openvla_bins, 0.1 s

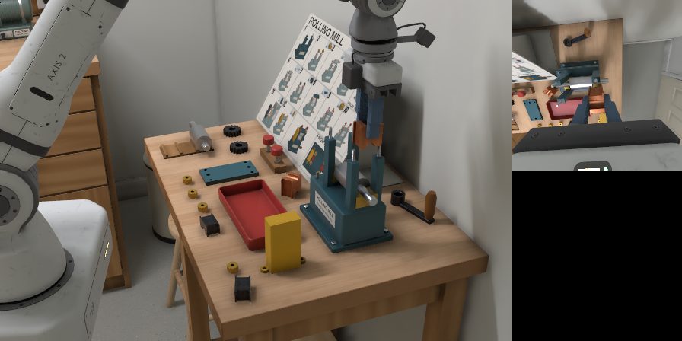R 187 -73 1055, 2 87 49, 32 46 -83, 26. Base. Camera 1551, -3 -87 -49

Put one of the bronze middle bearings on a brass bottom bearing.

128 129 129 128 128 128 0 128 128 128
